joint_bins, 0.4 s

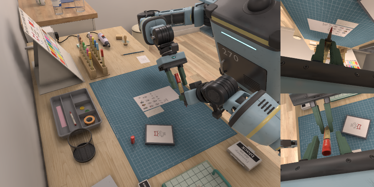R joints 103 43 -73 125 91 -57 168, 409 -18 172, 0 71 -71, 100 0 0, 42. L joints 96 44 -72 125 -93 56 165, 408 25 137, 0 -71 -70, 100 0 0, 14. Torso joints 362. Base. Camera 829 465 652, -34 -68 -65, -90 44 1

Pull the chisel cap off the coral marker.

127 126 127 127 125 129 129 97 128 128 128 128 128 128 128 0 128 128 128 128
